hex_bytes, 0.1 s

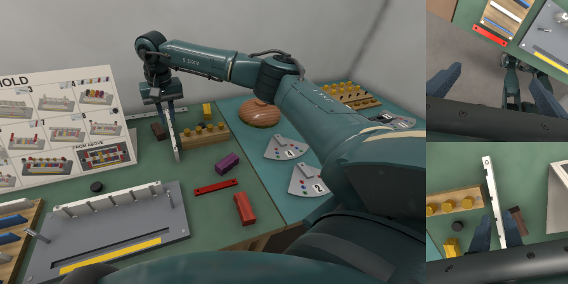R -143 351 473, 1 100 0, -94 1 -34, 20. L -420 226 5, 1 100 0, 85 -1 53, 110. Base. Camera 468, 0 69 72, 100 0 0

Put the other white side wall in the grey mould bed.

7EC7FF8548067F280FD0F800800800800800800000800800800
